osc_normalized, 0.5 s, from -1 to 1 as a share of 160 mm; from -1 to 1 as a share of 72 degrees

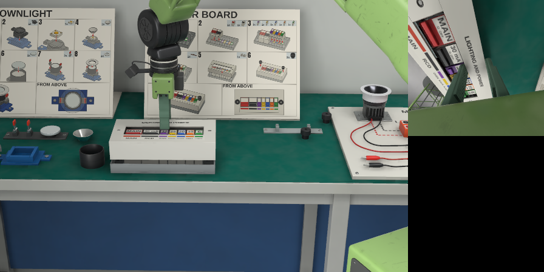R 935 170 71, 0 0 -100, 88 -47 0, 38. Base. Camera -427 755 744, 81 -41 -43, -45 -89 0

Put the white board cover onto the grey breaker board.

[0.002, 0.000, -0.020, 0.000, 0.000, 0.000, 0.49, 0.000, 0.000, 0.000]
